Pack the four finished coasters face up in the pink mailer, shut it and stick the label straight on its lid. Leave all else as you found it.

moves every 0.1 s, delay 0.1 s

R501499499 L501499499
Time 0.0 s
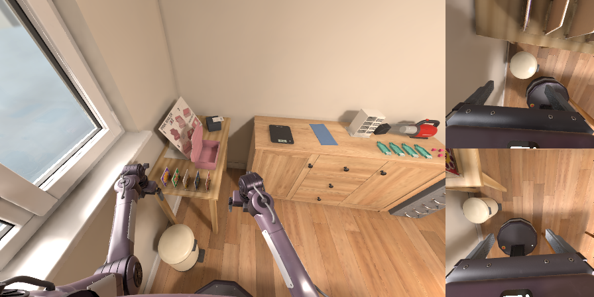C545 R525677324500600500600500493110e554633239 L410690346500600500600500493110e437630259 E504545

B503498503
B510492509
B520485518
B530478526
B539472533
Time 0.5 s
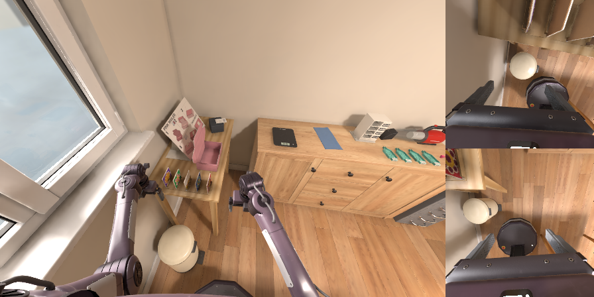C545 R525677325500600500600500493110e554633239 L411691347500600500600500493110e437630261 E504545

R502501501 B544468538
B547467541
B547467541
B545468539
B541471536
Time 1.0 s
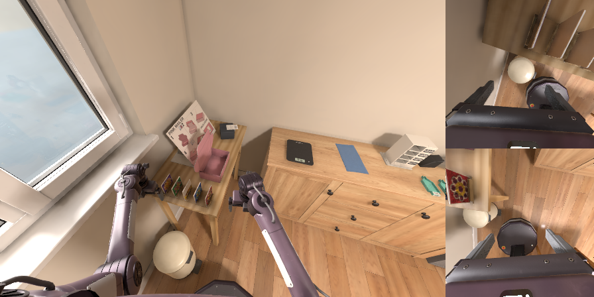C545 R524677324500600500600500493110e552633235 L410691346500600500600500493110e435629258 E504545

B534476530
B526482523
B517488514
B507495506
B502496505
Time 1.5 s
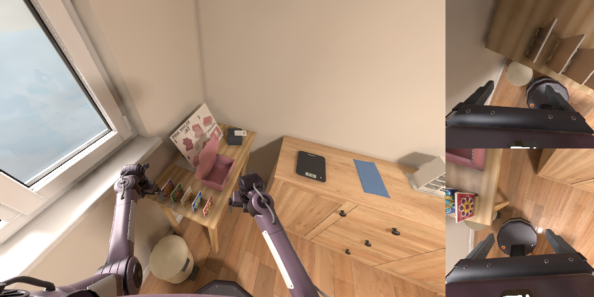C545 R524677323500600499600500493110e553633236 L410690345500600500600500493110e436630257 E504545

B503491512
B506484522
B510478530
B514471538
B518465546
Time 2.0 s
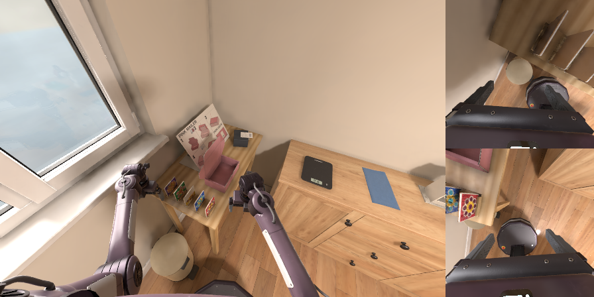C545 R525677325500600500600500493110e554633238 L411691347500600500600500493110e437630261 E504545

B520461553
B522457560
B524453565
B526449570
B527447573
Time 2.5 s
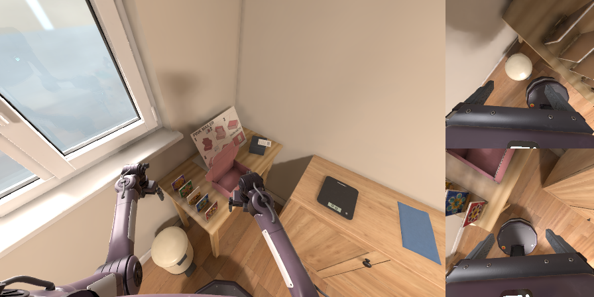C545 R525677324500600500600500493110e552633237 L410691346500600500600500493110e436630261 E504545

B529445576
B530443579
B531443580
B531443580
B530444578
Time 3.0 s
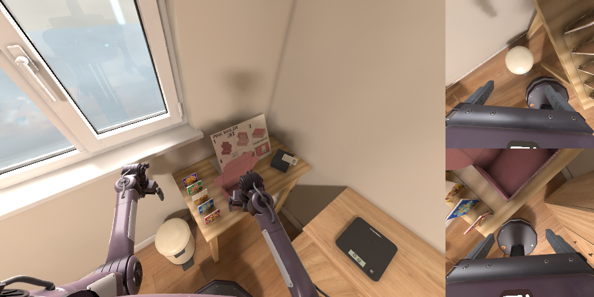C545 R524677324500600500600500493110e551633237 L410690347500600500600500493110e434629261 E504545

B529445576
B528447573
B526449570
B524453565
B522457559
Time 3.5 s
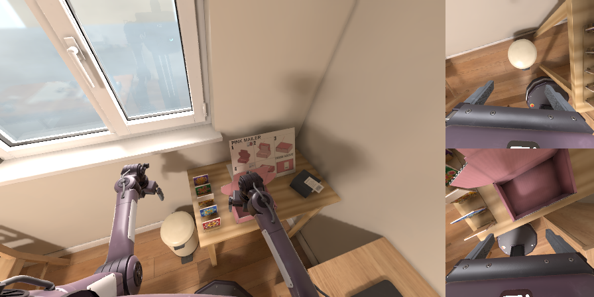C545 R524677324500600500600500493110e551633237 L410690346500600500600500493110e435629260 E504545

B519462552
B516467546
B513472538
B510478529
B507485521
